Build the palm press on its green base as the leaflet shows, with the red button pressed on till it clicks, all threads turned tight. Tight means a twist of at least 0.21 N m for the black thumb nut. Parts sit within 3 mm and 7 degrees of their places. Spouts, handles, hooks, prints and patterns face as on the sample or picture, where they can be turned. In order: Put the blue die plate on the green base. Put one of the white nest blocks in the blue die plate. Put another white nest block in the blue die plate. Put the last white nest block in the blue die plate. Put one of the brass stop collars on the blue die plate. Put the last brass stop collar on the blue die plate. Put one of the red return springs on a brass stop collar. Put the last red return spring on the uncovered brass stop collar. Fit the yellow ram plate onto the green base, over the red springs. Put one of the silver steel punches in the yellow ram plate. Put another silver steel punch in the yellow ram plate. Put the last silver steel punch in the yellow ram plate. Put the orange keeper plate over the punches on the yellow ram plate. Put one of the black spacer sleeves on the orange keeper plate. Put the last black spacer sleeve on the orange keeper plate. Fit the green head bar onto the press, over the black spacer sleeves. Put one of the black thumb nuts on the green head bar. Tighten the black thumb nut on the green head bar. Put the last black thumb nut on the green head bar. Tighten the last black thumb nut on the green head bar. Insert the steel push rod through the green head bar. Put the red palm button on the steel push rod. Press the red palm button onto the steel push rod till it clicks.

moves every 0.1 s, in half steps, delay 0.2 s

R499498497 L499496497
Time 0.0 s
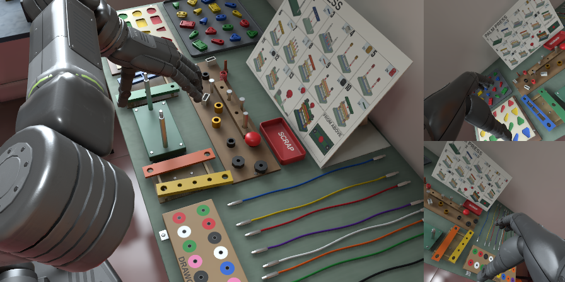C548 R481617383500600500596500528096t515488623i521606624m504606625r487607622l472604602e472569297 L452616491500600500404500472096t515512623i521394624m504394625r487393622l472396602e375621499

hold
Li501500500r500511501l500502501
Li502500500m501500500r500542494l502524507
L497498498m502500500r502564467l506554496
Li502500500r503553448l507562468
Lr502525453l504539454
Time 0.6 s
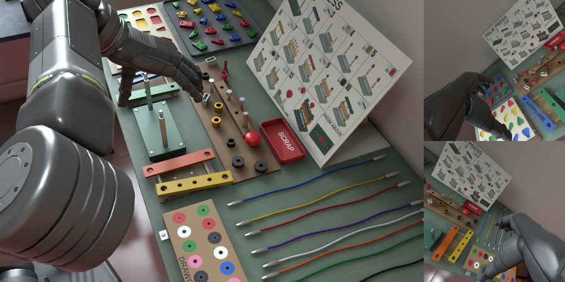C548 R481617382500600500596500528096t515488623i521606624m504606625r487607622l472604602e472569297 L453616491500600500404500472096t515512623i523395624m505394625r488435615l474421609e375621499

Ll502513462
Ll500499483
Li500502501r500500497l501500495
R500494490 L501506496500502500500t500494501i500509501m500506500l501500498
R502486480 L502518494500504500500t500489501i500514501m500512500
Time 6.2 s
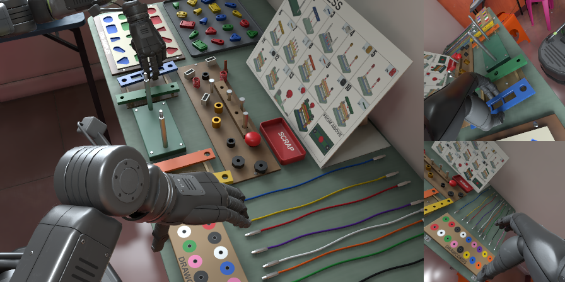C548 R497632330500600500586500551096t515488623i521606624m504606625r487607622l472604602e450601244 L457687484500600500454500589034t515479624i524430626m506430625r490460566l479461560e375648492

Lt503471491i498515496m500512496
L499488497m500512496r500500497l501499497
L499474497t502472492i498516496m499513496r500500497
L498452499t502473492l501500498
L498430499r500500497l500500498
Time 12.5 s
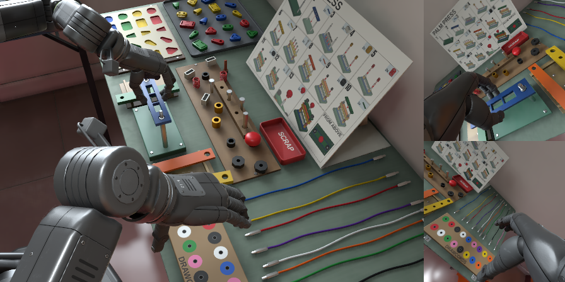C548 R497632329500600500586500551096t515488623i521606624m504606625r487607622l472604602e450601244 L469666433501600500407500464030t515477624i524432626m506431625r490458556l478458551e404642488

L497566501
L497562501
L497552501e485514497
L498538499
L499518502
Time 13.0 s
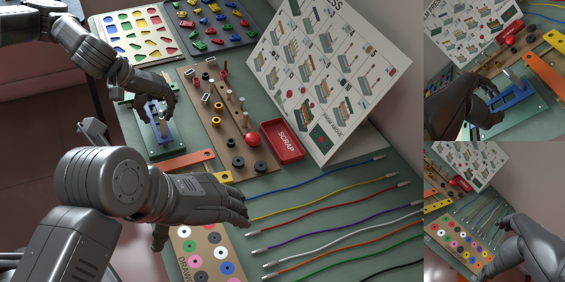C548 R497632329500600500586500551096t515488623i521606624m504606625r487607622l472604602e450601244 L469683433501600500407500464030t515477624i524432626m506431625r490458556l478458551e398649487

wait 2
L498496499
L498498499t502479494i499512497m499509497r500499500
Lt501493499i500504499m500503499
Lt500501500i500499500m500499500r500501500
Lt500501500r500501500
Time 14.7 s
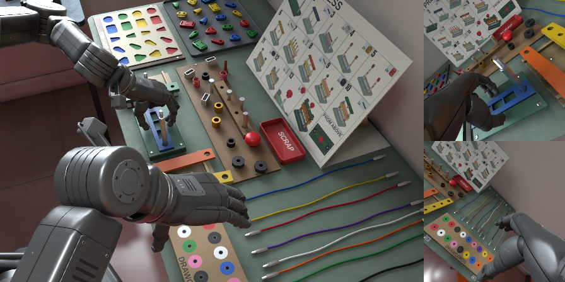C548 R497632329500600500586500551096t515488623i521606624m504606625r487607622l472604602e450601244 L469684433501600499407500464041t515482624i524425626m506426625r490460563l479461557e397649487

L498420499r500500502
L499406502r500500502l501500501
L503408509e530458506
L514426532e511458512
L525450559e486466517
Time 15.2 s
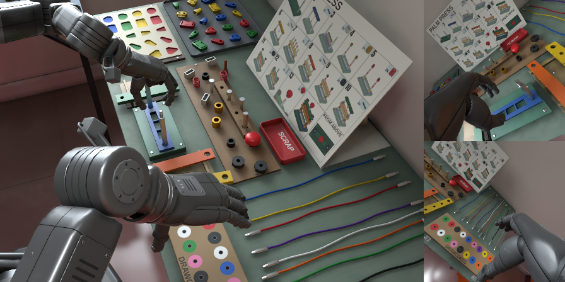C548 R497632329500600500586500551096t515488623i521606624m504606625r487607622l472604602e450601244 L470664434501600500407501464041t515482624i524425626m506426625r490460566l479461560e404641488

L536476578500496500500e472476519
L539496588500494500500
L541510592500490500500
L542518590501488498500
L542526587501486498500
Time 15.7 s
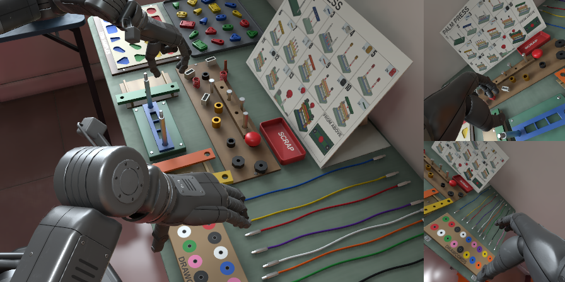C548 R497632329500600500586500551096t515488623i521606624m504606625r487607622l472604602e450601244 L479658455500600499408500460041t515482624i524425626m506426625r490460566l479461560e398635492

L540528586501486498500
L540532586500486500500
L540538586500486500500
L539540583503490499500
L539542581503492499500
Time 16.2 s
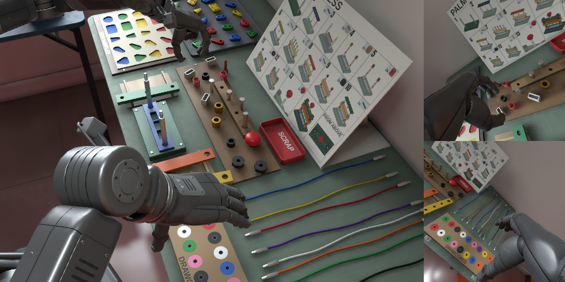C548 R497632329500600500586500551096t515488623i521606624m504606625r487607622l472604602e450601244 L491667479500600499414499449041t515482624i524425626m506426625r490460566l479461560e397637492

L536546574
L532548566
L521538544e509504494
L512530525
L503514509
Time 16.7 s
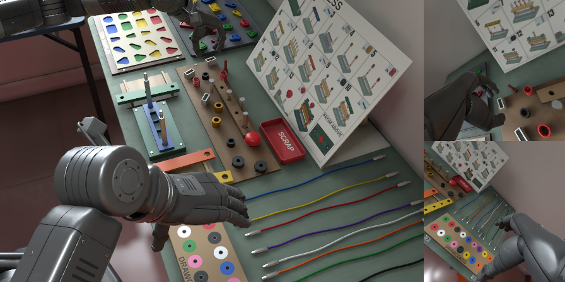C548 R497632330500600500586500551096t515488623i521606624m504606625r487607622l472604602e450601244 L500679497499600500416499446041t515482624i524425626m506426625r490460566l479461560e401639490

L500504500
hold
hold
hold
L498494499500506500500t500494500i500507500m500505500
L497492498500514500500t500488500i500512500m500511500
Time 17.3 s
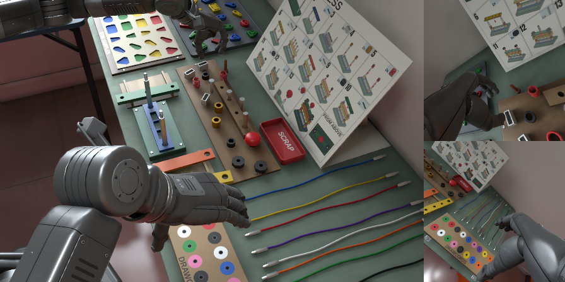C548 R497632329500600500586500551096t515488623i521606624m504606625r487607622l472604602e450601244 L501681499500600500416500446041t515482624i524425626m506426625r490460566l479461560e401640490

L497490498500522500500t500496499i499503499m500502499
L495492497500530500500t501487497i499507498m500506498r500500498l500500498
L494492498499534497500t500498500i500503500m500503500r500500501l500499500
L493494495499536497500m500503501r500500501l500500501
L493494495500538500500t499501501m500503501r500500501l500500501
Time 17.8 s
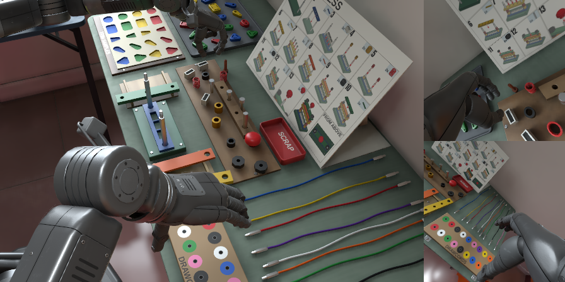C548 R497632330500600500586500551096t515488623i521606624m504606625r487607622l472604602e450601244 L500680498500600500407500463021t515470623i523434625m506433624r490460565l479461559e399639491

L493494495500536500500t500495499i499503499m500503499
L493494495500536500500t501483495i498509497m500508497r500500497l500500497
L493498493500536500500t500499500i500501500m500501500r500500499l501500500
L495496494500536500500t501495498i500503499m500503499r500500499l500500499
L495496494500536500500t499509503i501495502m500497502r500500502l500500501
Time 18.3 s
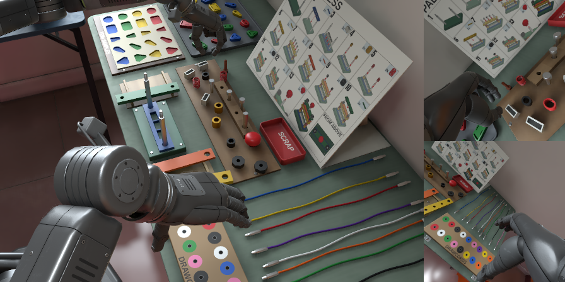C548 R497632330500600500586500551096t515488623i521606624m504606625r487607622l472604602e450601244 L499679497500600500400500496005t515461622i523442624m506440623r490460565l478461558e397638492

L493496495500538500500l500500501
L493498495500538500500
L493498495500536500500i500499500
L495498494500536500500m500499500
L495498494500536500500
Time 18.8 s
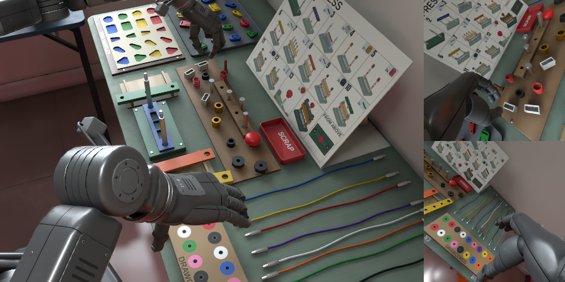C548 R497632330500600500586500551096t515488623i521606624m504606625r487607622l472604602e450601244 L498679496500600500405500530016t515469624i524438626m506438625r490460566l479461560e400638491

L493498495500536500500
L492500494500536500500
L493500495500536500500
L495500494500536500500
L493500495500536500500
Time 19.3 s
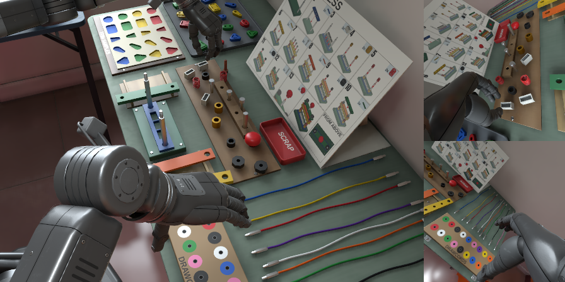C548 R497632330500600500586500551096t515488623i521606624m504606625r487607622l472604602e450601244 L496679494500600500420500560017t515469625i524438625m506437625r490460566l479461560e407638488

L493502495500536500500
L496504495500534500500
L497504498501526498500
L497504498501516498500
L497502498502508501500
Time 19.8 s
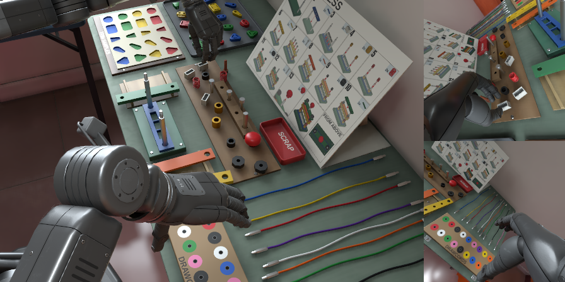C548 R497632330500600500586500551096t515488623i521606624m504606625r487607622l472604602e450601244 L495681493500600499444501583017t515469625i524438625m506437625r490460566l479461560e415635484

hold
L497496501500500500500
hold
hold
hold
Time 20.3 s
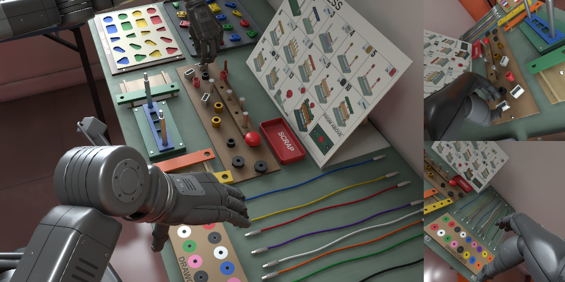C548 R497632329500600500586500551096t515488623i521606624m504606625r487607622l472604602e450601244 L495681493500600500448500586017t515469625i524438625m506437625r490460566l479461560e417635483

L498508499
L497518501
L497522501
L497520501500502500500
L498512499
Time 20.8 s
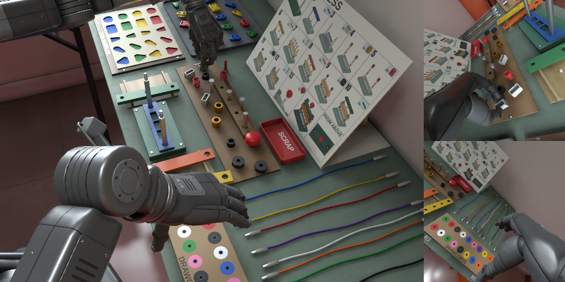C548 R497632330500600500586500551096t515488623i521606624m504606625r487607622l472604602e450601244 L495685493500600500448500585017t515469625i524438625m506437625r490460566l479461560e417636483

L498502499
hold
hold
Lt500494500i500505500m500505500
hold
Li500506500m500505500
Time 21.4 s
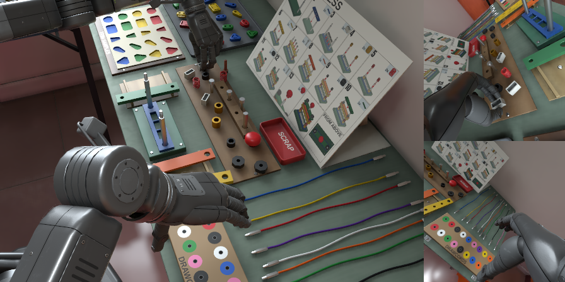C548 R497632330500600500586500551096t515488623i521606624m504606625r487607622l472604602e450601244 L495687493500600500449500586015t515468625i524438626m506438625r490460566l479461560e417637482

Lt501497499i500502499m500501499
Lt501491497i499504498m500503498r500500498l500500499
Lt502485495i499505497m500505497r500500497l501500497
L498490499t502484494i499507497m499506497
L498474499t502485495m499507497r500500497e494486505
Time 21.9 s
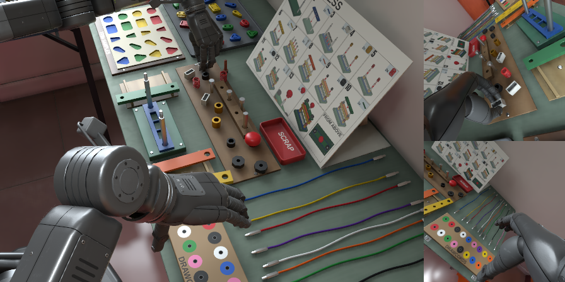C548 R497632330500600500586500551096t515488623i521606624m504606625r487607622l472604602e450601244 L495687493500600500449500586010t515466624i524441625m507440625r490460565l479461559e417637482

L496456495501504498500r500500497l501500497
L490444486501514498500i498508498
L486442478500524500500r500500497
L484450474499530502500r500500497l500500498
L483458469500536500500
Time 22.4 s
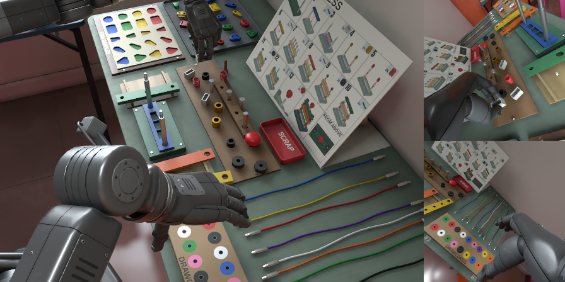C548 R497632330500600500586500551096t515488623i521606624m504606625r487607622l472604602e450601244 L493676491501600500457500590009t515465624i524441626m506440625r490460561l479461555e416632484

L481464467500538500500
L480464466500536500500r500499498l500499498
L480466466499536502500
L478470465499536502500
L479470464500538500500e506486499
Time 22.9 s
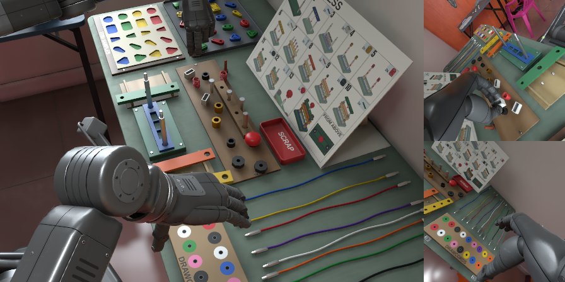C548 R497632330500600500586500551096t515488623i521606624m504606625r487607622l472604602e450601244 L489666482501600500490500599009t515465624i524441626m506440625r490460557l479460552e419629483

L477472462500538500500t501486495r499499499l500499499e503480502
L477472462500536500500e503480502
L479474461500536500500e504480501
L477476460499536502500r500498499l500499500e504480501
L476478461499536502500e504482501
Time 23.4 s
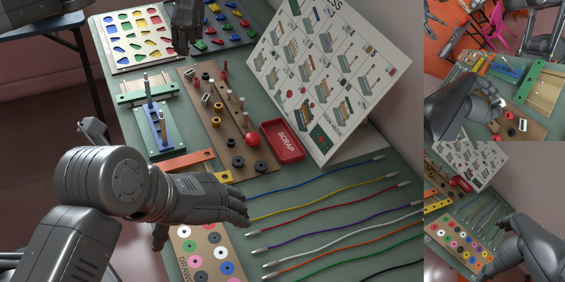C548 R497632329500600500586500551096t515488623i521606624m504606625r487607622l472604602e450601244 L483659472501600500525499597009t514465624i524441626m506440625r490459556l478459551e419625484

L476478461500536500500e504480501
L477480460500536500500e503474499
L475480458500536500500e506470499
L475484456500536500500e506470499
L475486456499536502500e507470497
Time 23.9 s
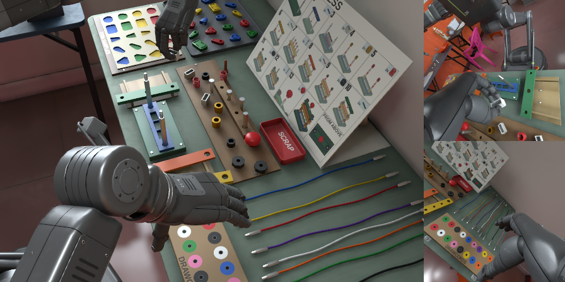C548 R497632329500600500586500551096t515488623i521606624m504606625r487607622l472604602e450601244 L477654461501600500556499583009t514465624i524441626m506440625r490457556l478458551e420618485

L475490458499536502500e508474496
L475494458500536500500e509478494
L474498457500536500500e509484494
L474502457499536502500e511488491
L477514460499536502500e511490491
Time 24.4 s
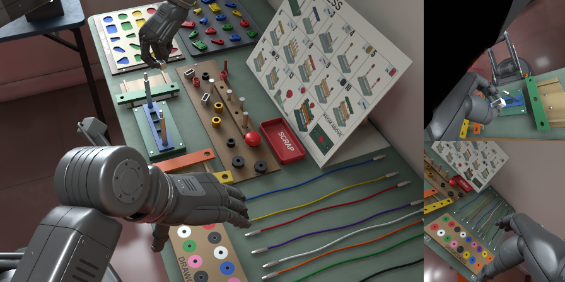C548 R497632329500600500586500551096t515488623i521606624m504606625r487607622l472604602e450601244 L471652450500600501581499559009t514465624i524441626m506440625r490457556l478458551e421612484

L479528464498534499500e511484491
L482548470500526500500e510486492
L489562485500514500500e506494495
L495580497e505518496
L499588502e505534496
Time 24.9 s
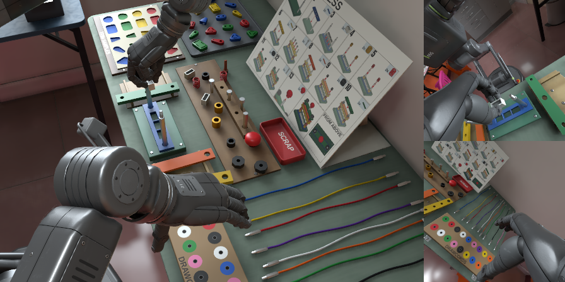C548 R497632329500600500586500551096t515488623i521606624m504606625r487607622l472604602e450601244 L466662441500600500593500536009t514465624i524441626m506440625r490457556l478458551e424609482

L497580501
L497558501
L497530501
L497510501
hold
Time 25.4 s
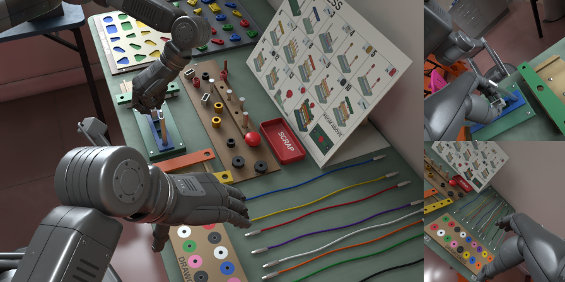C548 R497632329500600500586500551096t515488623i521606624m504606625r487607622l472604602e450601244 L466680441500600500594500535009t514465624i524441626m506440625r490457556l478458551e425617481

L499498502
hold
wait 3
L499500502501500503500
L499502502501498506500
L499506502
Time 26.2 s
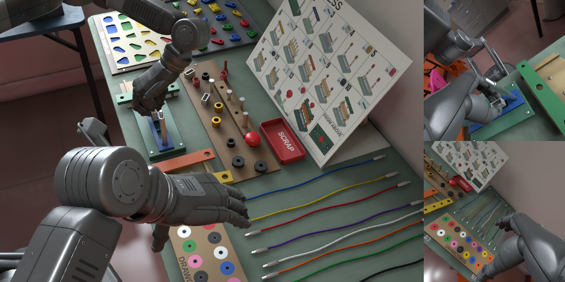C548 R497632329500600500586500551096t515488623i521606624m504606625r487607622l472604602e450601244 L466681441500600500593500536009t514465624i524441626m506440625r490457556l478458551e425617480

L500508500
L498510499500500500500
L497510501
L497506501
hold
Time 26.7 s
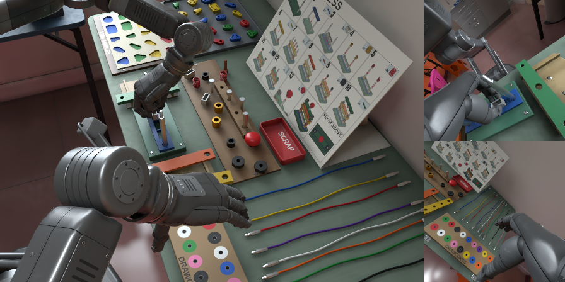C548 R497632329500600500586500551096t515488623i521606624m504606625r487607622l472604602e450601244 L466683441497600501593503536009t514465624i524441626m506440625r490457556l478458551e426619480

hold
Lt501490497i499506498m500505498
Lt500497499i500502499m500502499
Lt500501500i500499500m500499500
Lt500501500i500498500m500498500
Lt500501500i500498500m500498500
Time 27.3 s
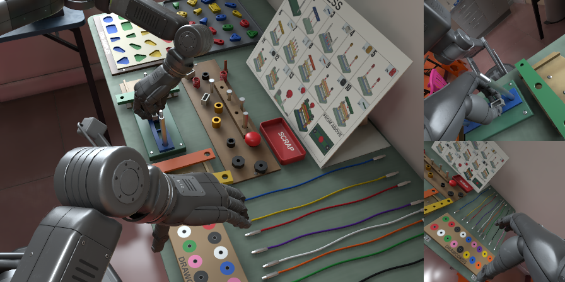C548 R497632329500600500586500551096t515488623i521606624m504606625r487607622l472604602e450601244 L466684441497600501593502536011t514466624i524441625m506440625r490457556l478458551e426619480

Lt500502500i500497500m500498500
Lt500503500m500497500
Li500497500m500499500r500501501l500501501
L499496502r500501502l500500503
L499486502500498500500t501501500i500499500r500502506l500501504
